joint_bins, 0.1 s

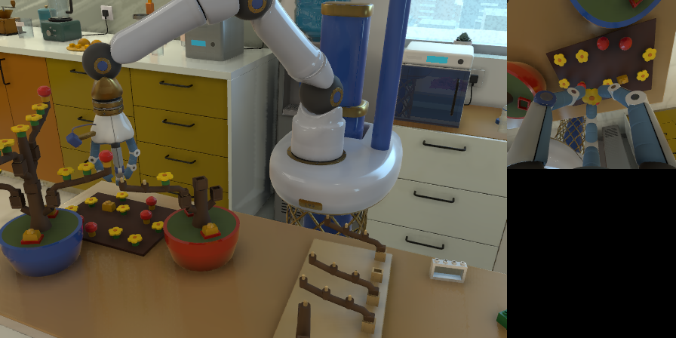R joints 26 38 -20 82 14 64 86, 467 -337 136, -2 1 -100, -70 -71 0, 23, tips 0 -19 145, 17 10 145, -17 10 146. Torso joints 503. Base. Camera 1198 289 585, -84 -35 -42, -39 92 1

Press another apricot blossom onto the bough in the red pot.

121 120 128 131 125 133 131 15 128 128 128 128 128 128 128 128 128 128 128 128 128
